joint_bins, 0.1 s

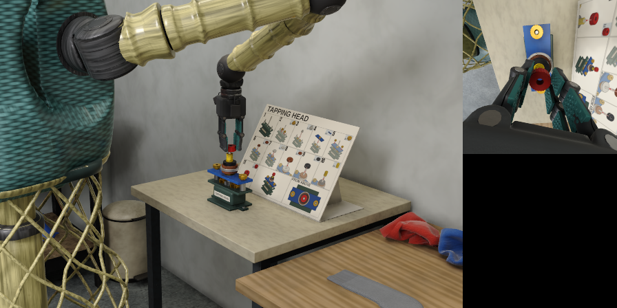R joints 114 45 48 130 -92 -60 -161, 544 -166 195, 0 0 -100, 87 -49 0, 30. Torso joints 832. Base. Camera -811 -1478 708, 69 67 -28, 70 -72 1

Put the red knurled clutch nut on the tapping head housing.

128 127 128 128 128 128 128 0 128 128 128 128
